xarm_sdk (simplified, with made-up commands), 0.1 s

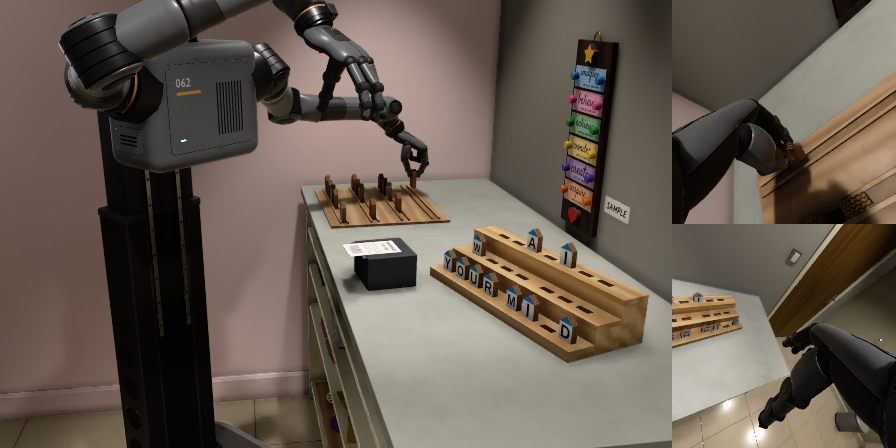R 506 -20 1240, 0 0 -100, 100 0 0, 96, tips 17 -13 122, 29 106 123, 6 107 125, -18 107 121. L 69 846 905, 0 0 -100, -70 -72 0, 7, tips 16 -35 123, 25 -58 125, 6 -58 125, -13 -40 62. Base. Camera 1214 -901 1400, -61 73 -30, 77 64 -1
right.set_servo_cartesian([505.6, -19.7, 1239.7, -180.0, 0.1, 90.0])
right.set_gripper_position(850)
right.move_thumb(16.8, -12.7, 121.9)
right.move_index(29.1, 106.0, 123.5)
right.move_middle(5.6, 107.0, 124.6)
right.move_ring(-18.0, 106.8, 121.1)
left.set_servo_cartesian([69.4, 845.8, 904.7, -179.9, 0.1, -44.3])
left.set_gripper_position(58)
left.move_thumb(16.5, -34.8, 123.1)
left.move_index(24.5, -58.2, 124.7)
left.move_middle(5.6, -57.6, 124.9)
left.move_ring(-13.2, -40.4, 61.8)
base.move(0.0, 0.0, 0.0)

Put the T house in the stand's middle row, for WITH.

right.set_servo_cartesian([505.6, -19.9, 1239.7, -180.0, 0.0, 90.0])
left.set_servo_cartesian([101.5, 816.1, 925.3, -179.8, -0.1, -52.7])
left.set_gripper_position(0)
left.move_thumb(19.5, -59.6, 112.8)
left.move_index(23.5, -44.3, 119.5)
left.move_middle(5.6, -45.0, 118.8)
left.move_ring(-13.2, -40.4, 60.2)
base.move(0.1, 0.0, 0.0)
